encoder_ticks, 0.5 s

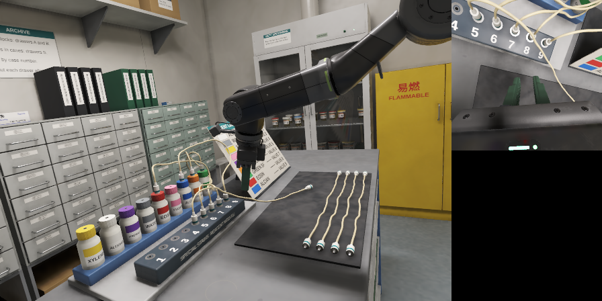R joints 0 36 65 -8 65 -21, 676 -93 126, 25 -13 -96, 37 -90 22, 23. Torso joints 339. Base. Camera 331 519 356, 53 -82 -19, -85 -52 -13
2048,2456,2783,1956,2785,1811,23,339,0,0,2048

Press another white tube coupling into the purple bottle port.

2102,2516,2710,1857,2949,1619,23,339,0,0,2048
